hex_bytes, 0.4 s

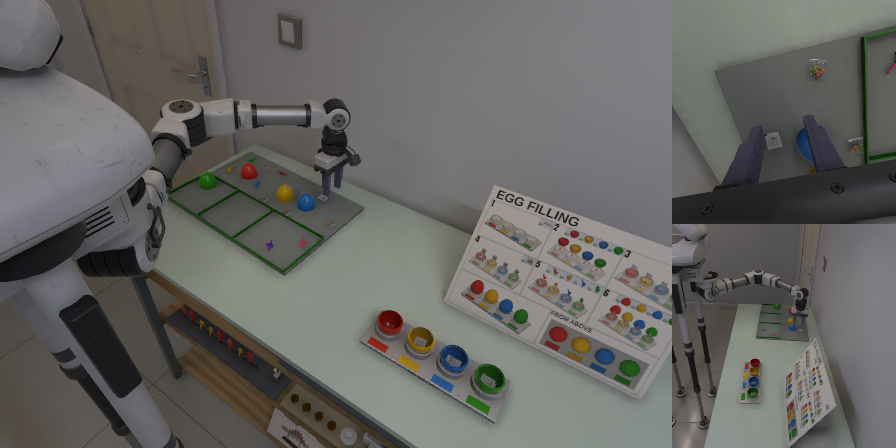R 20 669 942, 0 100 -1, -61 -1 -79, 41. Base. Camera 761, 3 65 76, 100 -5 0

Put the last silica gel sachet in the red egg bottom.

5BE6B77F581580B80D9FB800800800
